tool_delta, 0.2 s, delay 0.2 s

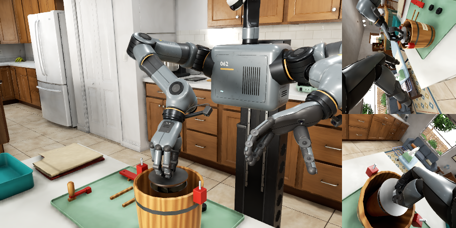R -15 353 714, -1 100 0, -48 -1 -88, 19, tips 17 28 123, 25 62 124, 6 65 124, -14 43 56. L 217 256 538, -34 71 -62, 88 0 -48, 96, tips 17 13 122, 29 -106 123, 6 -107 125, -18 -107 121. Camera 576, -1 26 97, 100 3 0

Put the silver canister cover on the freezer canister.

R501500510500500500485t502518494i500493498m500489495r500500500 L500500500i500500500m500500500
